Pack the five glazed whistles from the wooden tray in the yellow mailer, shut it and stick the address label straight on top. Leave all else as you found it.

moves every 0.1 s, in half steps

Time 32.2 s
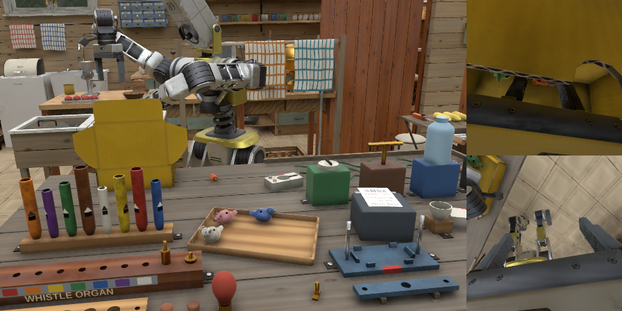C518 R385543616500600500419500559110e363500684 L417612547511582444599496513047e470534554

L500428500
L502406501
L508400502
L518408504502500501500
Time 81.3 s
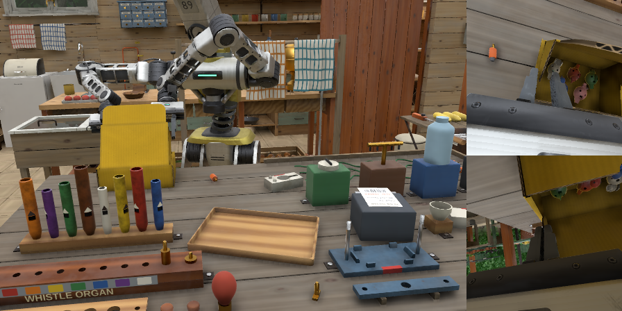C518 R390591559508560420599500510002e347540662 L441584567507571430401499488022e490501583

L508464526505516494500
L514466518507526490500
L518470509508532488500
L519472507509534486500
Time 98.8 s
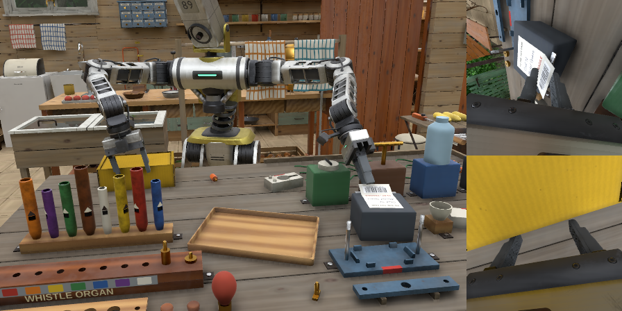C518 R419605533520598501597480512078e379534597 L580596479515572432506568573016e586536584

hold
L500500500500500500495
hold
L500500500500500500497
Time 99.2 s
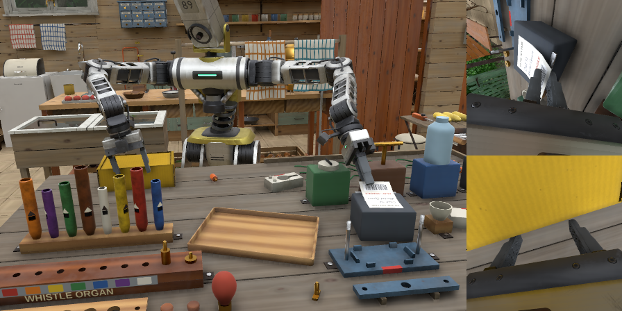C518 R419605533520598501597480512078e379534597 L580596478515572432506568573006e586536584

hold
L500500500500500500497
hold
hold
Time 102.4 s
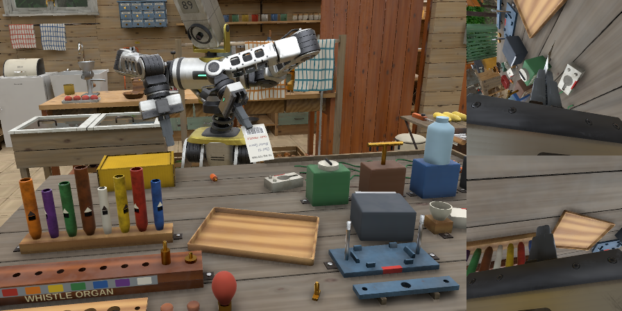C518 R452575508521595477594487531000e410525586 L505570531545570444472570565000e552513567

L416508568500482500500e378444499
L414510559500484500500e378456508
L409510541500484500500e379476511
R500500500 L402512524500486500500e384498511
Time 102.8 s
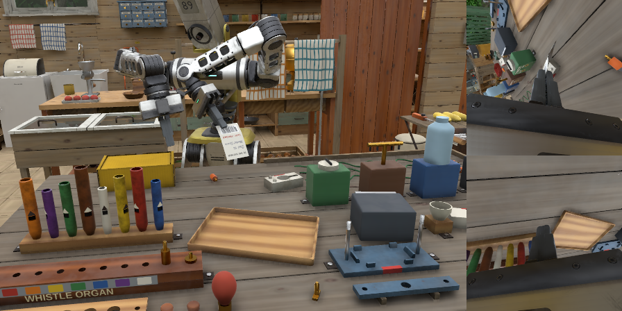C518 R452576508521595477594487531000e410525586 L486572542552569450465571561000e526504568

L395512510500490500500e385504518
L398512500500492500500e395514520
L420508495499494502500e422520516
L447506495501496503500
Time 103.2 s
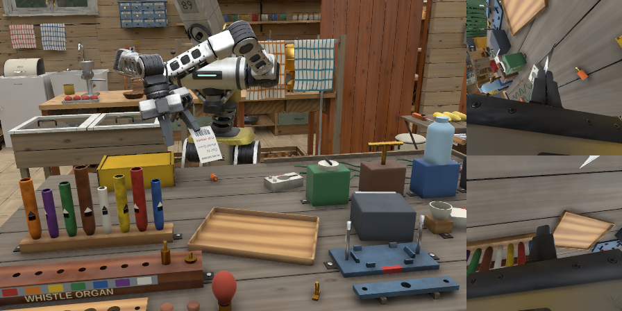C518 R452575508521595477594487531000e410525586 L467574542555569453461571559000e504507572

L475504497
hold
hold
hold
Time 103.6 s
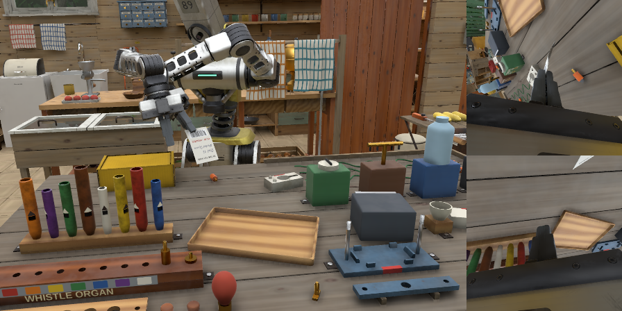C518 R452575508521595477594487531000e410525586 L465575542555570454460570559000e501509572

B500500496
B500500485
B500500470
R497500501 L496500500 B500500455
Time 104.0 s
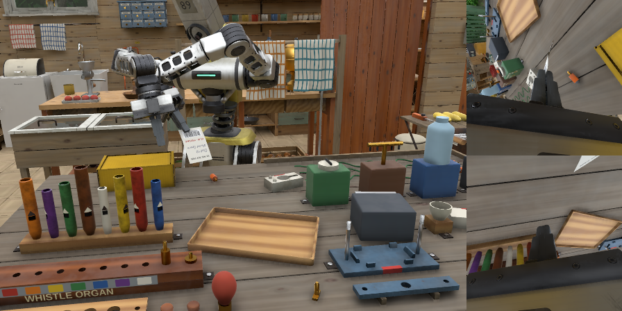C518 R443575510519595476596487525000e406525589 L458575543552570451464570561000e497508571

B500500443
R497500501 L497500501 B500500435
R497498501 B500500430
B500500429
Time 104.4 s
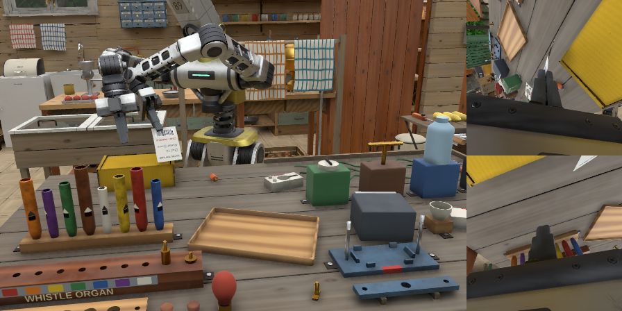C518 R414575520514595473599487506000e394525604 L435575550541570441477570567000e480509569

B500500433
B500500440
B500500450
B500500463
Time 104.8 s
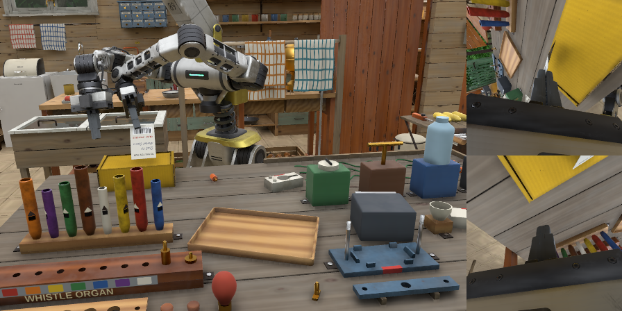C518 R392575533510595471598487489000e386525620 L417575559531570435488570570000e464509570

R503502499 B500500478
L503500499
R504500497 L504500497
hold
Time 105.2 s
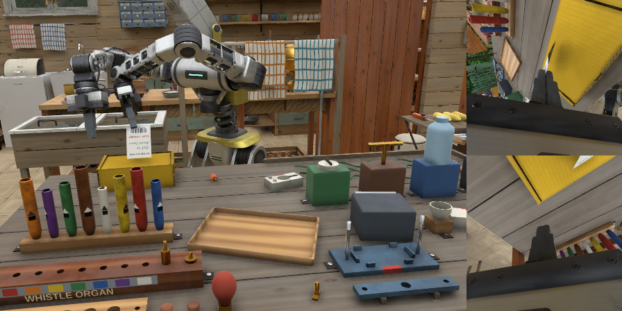C518 R389575535509595470598487486000e385525624 L415575560529570434490570570000e461509571

hold
hold
R500500500 L498504495
L496510489
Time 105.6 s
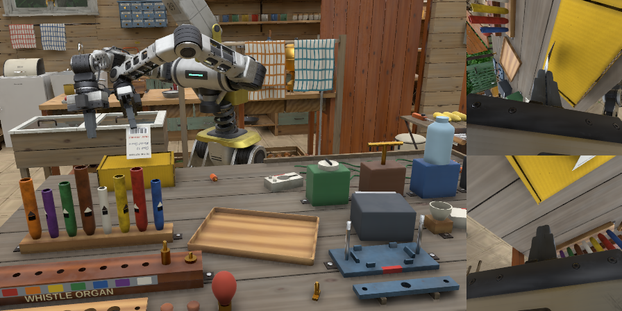C518 R390575535509595470598487486000e385525624 L415575559529570434490570570000e461509571

L495518482498502499500
L493524481
L495530497
L495532515
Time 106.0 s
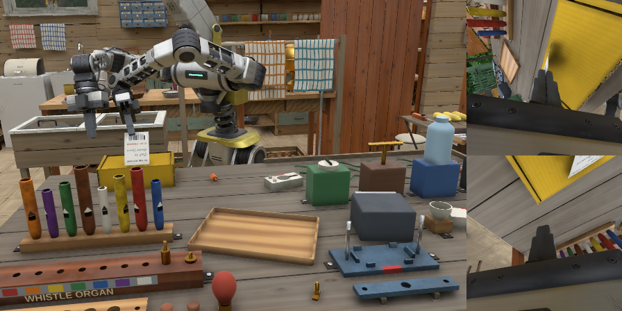C518 R390575535509595470598487486000e385525624 L414580557529569434491571570000e460512570

L496532522
R502502501 L496530522
R513510504503498499500 L497530521
R528522511505494498500 L498528519
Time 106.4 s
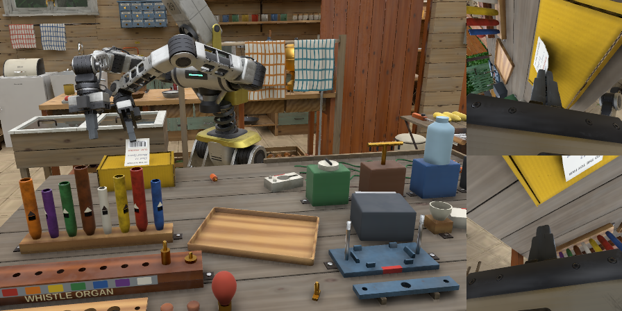C518 R391577536509595472598486487000e385525624 L413587562529569434491571570000e456516572

R553540519511490496500 L499526515
R570556525513488495500 L499526511
R581564530516486494500 L498526508
R581564530516484494500 L499522506
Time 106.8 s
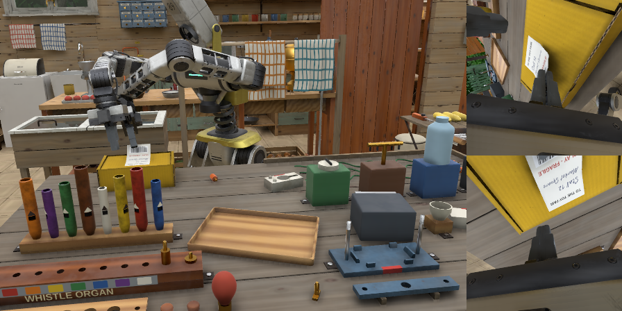C518 R407589541515597483599484495000e386528622 L413593564529569434491571570000e454519573

R577562528514486494500 L499516502
R567556526512488494500 L499510502
R541542515508492497500
R515528505 L500502500
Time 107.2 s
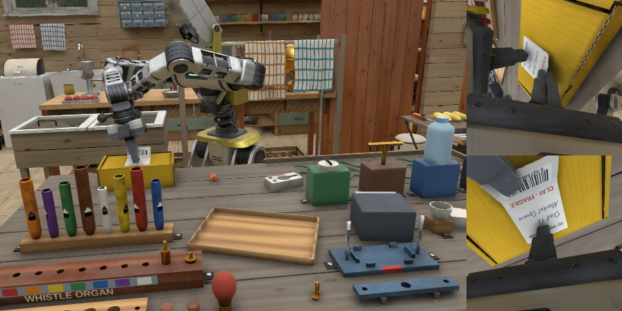C518 R418599546519598491598481501000e389534619 L413595565529569434491571570000e453521574

R502516501
R502514501e503498499
Re504498497
hold
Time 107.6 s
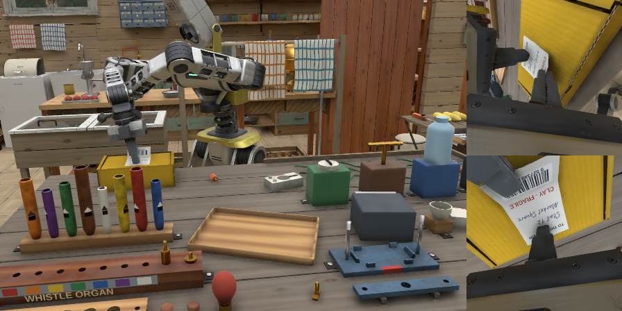C518 R418600546519598491598482501000e389533619 L413595565529569434491571570000e453521574

hold
hold
Le504514487
Le506528478
L500500500502500501508
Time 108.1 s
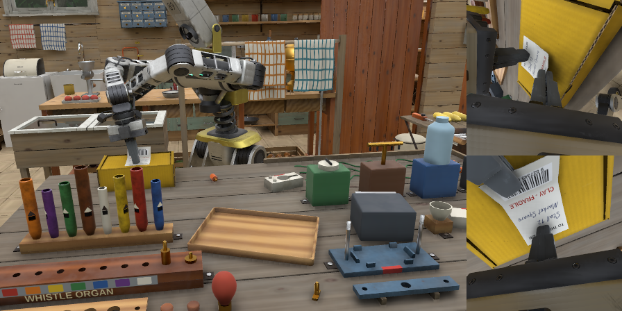C518 R418600546518598491598482501000e389533619 L413595565529569434491571570000e454524571

L500496500
L500496500500500500500e504510491
Le505524485
Le506528483
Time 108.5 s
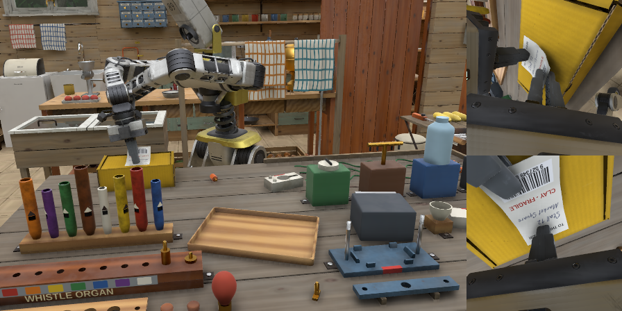C518 R418600546518598491598482501000e389533619 L413594565528569434491571570007e455527569

L501498498500500500507
L501496498
hold
hold
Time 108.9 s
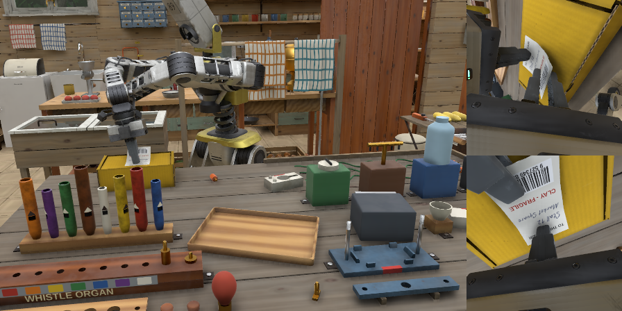C518 R418600546518598491598482501000e389533619 L413594565528569434491571570014e455528568

hold
hold
L499500502
L497498507
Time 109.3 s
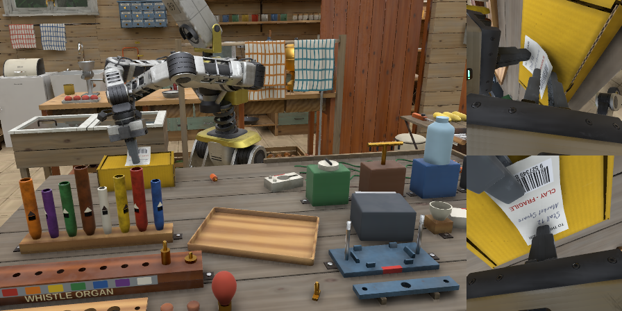C518 R418600546518598491598482501000e389533619 L413594565528569434491571570014e455528568

L495498515
L495498524
L511494528501502503509e499482506
L541488526504504506500e519450493
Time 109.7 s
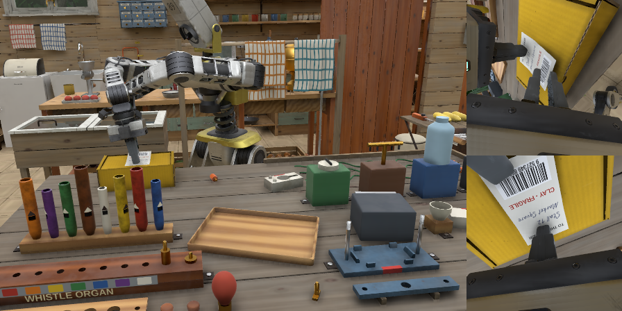C518 R418600546519598491598481501000e389533619 L413593570528570434491571570015e454527570

R500510500 L567480521507506508519e539430479
R499504502 L582478519509508509500e551420478
R499498506 L589476518508508511511e558430472
R498490517 L591474519508508511500
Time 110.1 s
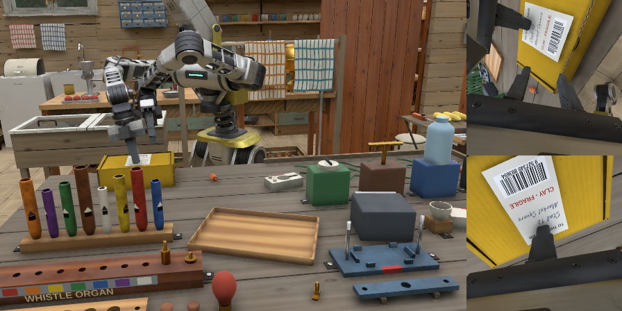C518 R418600546519598491598481501000e389533619 L427589574520574436490567574045e464512565

R495488533 L590474521508508511511
R492494549 L588476520508506511500
R494504546 L572480517506506510504
R495512524 L550486511504504506500
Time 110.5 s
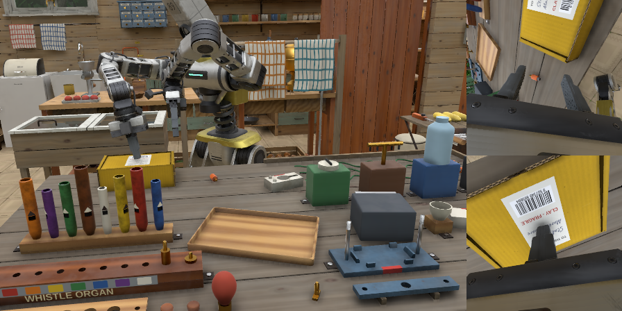C518 R417598554519598491598481501000e381529625 L446583578510579439489562578060e477505559

R497514505 L529492505
R500512500 L513498502503500499500
R501508498
L500500500
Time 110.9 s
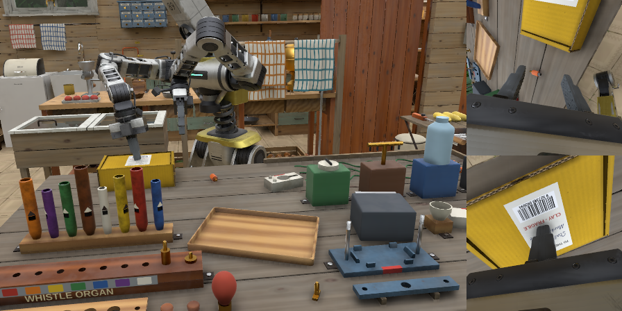C518 R417600556519598491598481501000e381530626 L451582579507580440489560579060e480504557

R501504498
R500500500
R499494506
R499488521
R496488536
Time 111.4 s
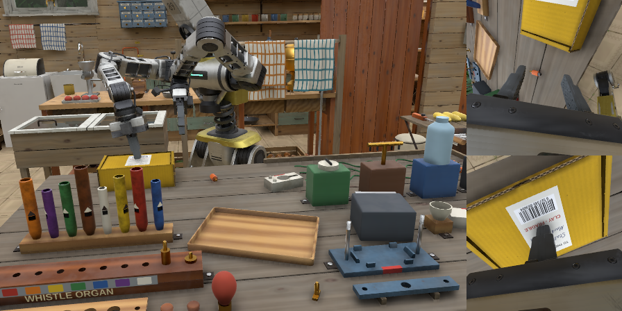C518 R417599558519598491598481501000e379529627 L451582579508580441489560579060e480504557

R493496548
R493508541
R498514519
R500514504
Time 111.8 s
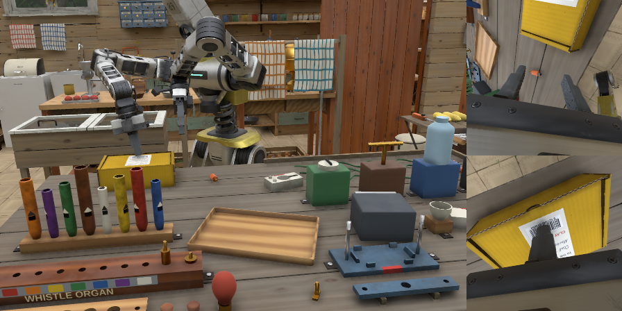C518 R416599565519598491598481501000e374527633 L451582579508580441489560579060e480504557

R500512500
hold
hold
R500502500
R500496500
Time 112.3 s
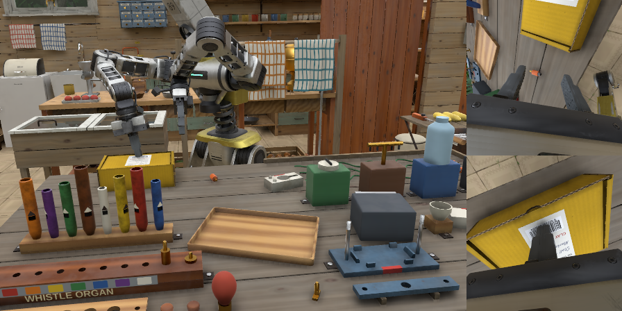C518 R416600565519598491598481501000e374527632 L451582579507580441489560579060e480504557

R493478492500498500514
R481452480497498501500
R470434466495498502525
R461426457493496501500
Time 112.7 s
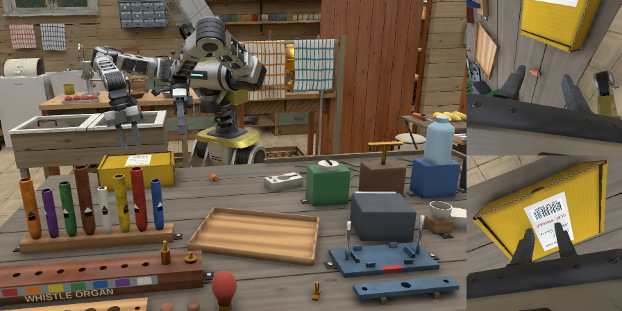C518 R412591561518598489598482503034e375524633 L451582579508580441489560579060e480504557

R458424453493496501519
R455426454493496501500
R464438460493496501507
R475456473495496502500
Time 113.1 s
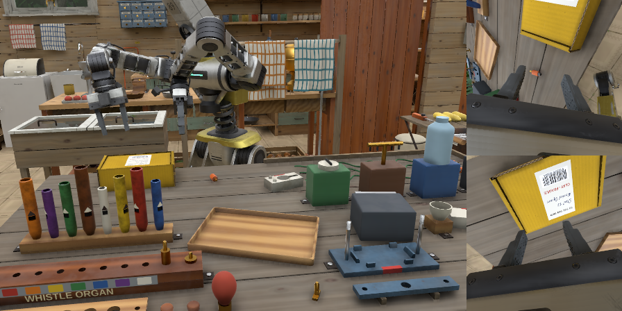C518 R403575551518597485598483507060e378521631 L451582579508580441489560579060e480504557

R485476484497498501500
hold
hold
R500500500
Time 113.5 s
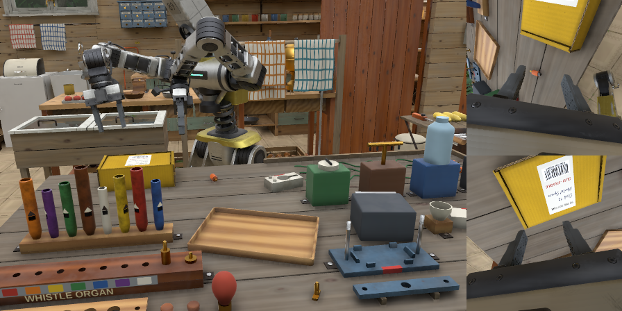C518 R401573550518597484598483508060e379521630 L451582579508580441489560579060e480504557

hold
R500500500
hold
hold
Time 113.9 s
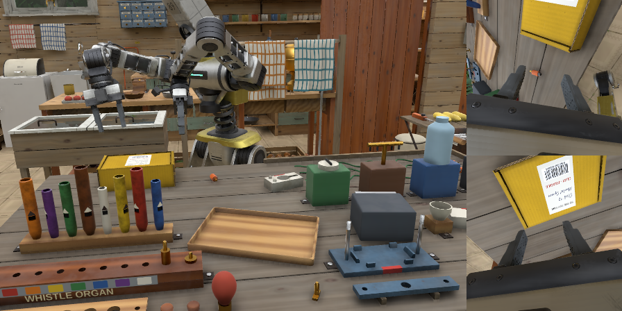C518 R401573550518597484598483508060e379520630 L451582579508580441489560579060e480504557

hold
hold
hold
hold
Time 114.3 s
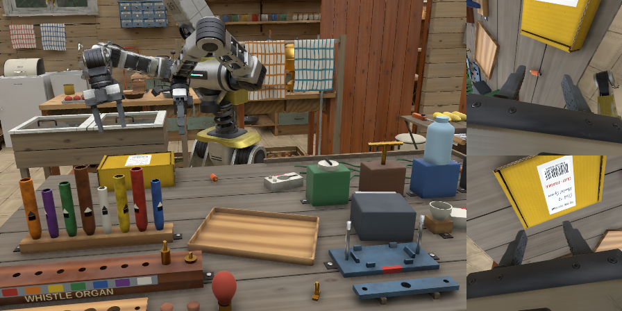C518 R401573550518597484598483508060e379520630 L451582579508580441489560579060e480504557

done
